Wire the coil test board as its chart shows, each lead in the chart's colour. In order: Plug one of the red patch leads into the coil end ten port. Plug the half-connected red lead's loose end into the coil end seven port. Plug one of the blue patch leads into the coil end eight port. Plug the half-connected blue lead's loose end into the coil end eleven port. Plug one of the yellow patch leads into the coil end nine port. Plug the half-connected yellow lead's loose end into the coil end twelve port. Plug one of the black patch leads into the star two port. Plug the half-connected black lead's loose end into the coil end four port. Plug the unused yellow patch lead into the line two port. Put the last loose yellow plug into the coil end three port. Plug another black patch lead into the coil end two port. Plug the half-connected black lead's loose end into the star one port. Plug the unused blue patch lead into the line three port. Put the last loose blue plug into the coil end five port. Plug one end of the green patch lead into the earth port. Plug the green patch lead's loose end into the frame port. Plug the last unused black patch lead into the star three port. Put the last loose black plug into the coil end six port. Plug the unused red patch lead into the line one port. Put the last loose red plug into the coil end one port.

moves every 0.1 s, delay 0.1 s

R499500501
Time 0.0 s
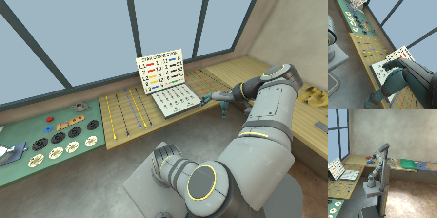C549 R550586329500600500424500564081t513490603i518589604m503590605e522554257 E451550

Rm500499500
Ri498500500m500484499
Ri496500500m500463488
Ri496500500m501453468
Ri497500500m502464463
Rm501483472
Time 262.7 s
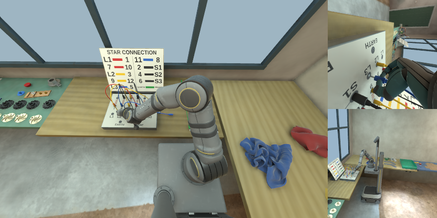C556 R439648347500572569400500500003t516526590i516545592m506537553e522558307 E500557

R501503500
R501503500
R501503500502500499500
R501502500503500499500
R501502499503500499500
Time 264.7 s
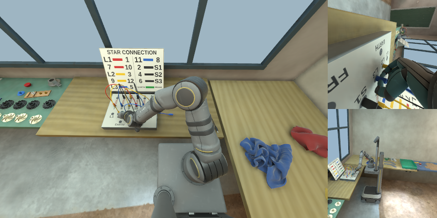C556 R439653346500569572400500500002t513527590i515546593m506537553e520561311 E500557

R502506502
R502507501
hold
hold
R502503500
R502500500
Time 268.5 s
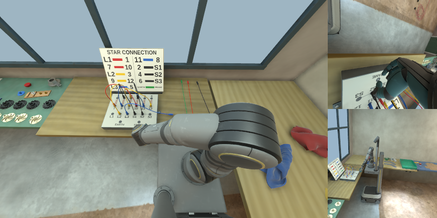C556 R470644317518561577422557473010t515523591i514556592m506537562e532543271 E500557

R513502488491498493500
R513502489490499493500
R512503490487500492500
R511504492485500491500
R511505495482500491500
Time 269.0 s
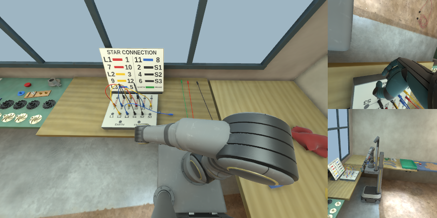C556 R476645312523568569430561463010t515523591i514556592m506537562e534543268 E500557

R511505499480500491500
R512505505478498492500
R513504510478495493500
R516504516478491494500
R518503520479487495500
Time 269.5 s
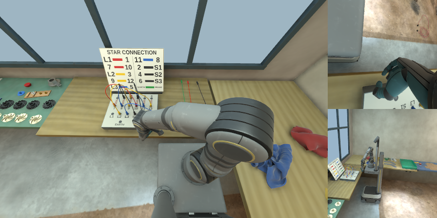C556 R481647311532582547439556444010t515523591i514556592m506537562e532543276 E500557

R521503523480483495500
R523502525481480496500
R526502526481478496500
R527502528480477495500
R528503529480477493500
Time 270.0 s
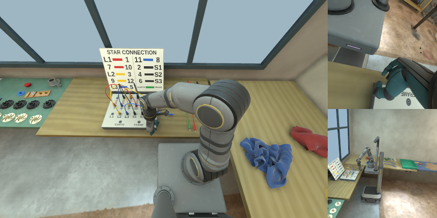C556 R489649320529591528460539417010t515523591i514556592m506537562e530547291 E500557

R529504530480477492500
R528505530481479490500
R527506530482481488500
R523506527484484488500
R519505523487488489500
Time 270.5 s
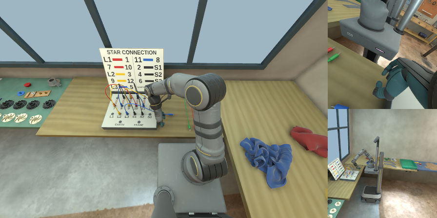C556 R501651332535593511494514401010t515523591i514556592m506537562e527557309 E500557

R513503516491492492500
R509502510495495494500
hold
hold
hold
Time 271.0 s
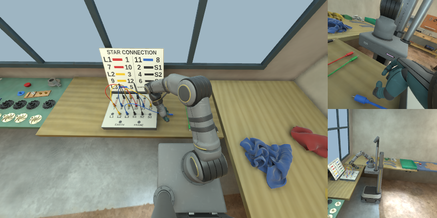C556 R507652339545589503508500400010t515523591i514556592m506537562e524566317 E500557

hold
R501501505500499499500t499496500i499504500
R502504510500498498500
R503508519500496497500i500503500
R504512525501495496500t500498500
R505515525501495496500
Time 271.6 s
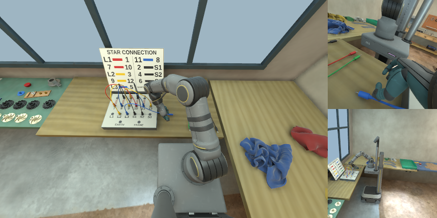C556 R507654342547588504510500401015t514520591i514559592m506537562e523568319 E500557

R505516520501496497500
R505513512
R504510506500499499500
hold
hold
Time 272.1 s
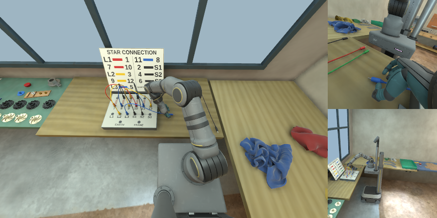C556 R509660350550586507515500401016t514519591i514559592m506537562e520576323 E500557

hold
R506507497500498502500t500503500i500497500
R510513494500497503500t500505500i500495500
R510515494i500495500
R506511496t501503500i501495500
